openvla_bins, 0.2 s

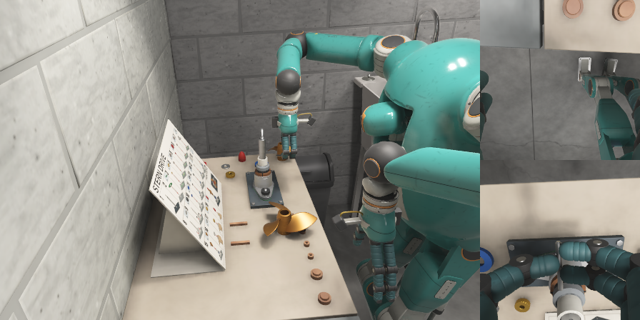R 146 -12 1145, 4 88 47, 7 47 -88, 0, tips 0 -9 129, 12 7 130, -12 7 130. L 260 209 735, 6 88 48, -5 -48 88, 126, tips 0 75 145, 12 -74 147, -12 -74 147. Base. Camera 1453, -5 -88 -47

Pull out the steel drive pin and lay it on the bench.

142 141 153 128 128 129 0 128 128 128 128 127 127 128 129 129 128 128 128 128 128 128 255 128 128 128 128 128 128 128 128 128 128 128 128
